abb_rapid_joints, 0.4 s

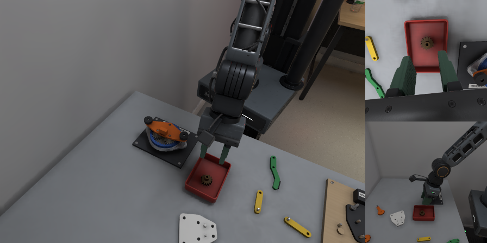R joints -21 13 123 -1 25 0, 458 151 117, 31 11 -94, 36 -93 1, 36. Torso joints 450. Base. Camera 758 279 566, -54 -41 -74, -65 76 5
MoveAbsJ [-20.9,12.7,123.4,-0.7,24.7,0.5], vmax, fine, tool0;
g_MoveTo 36.2;
Set_torso [450.1];
Set_base [0.0,0.0,0.0];

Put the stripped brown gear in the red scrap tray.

MoveAbsJ [-21.0,2.6,126.3,-0.6,32.1,0.4], vmax, fine, tool0;
Set_base [0.2,0.0,0.0];
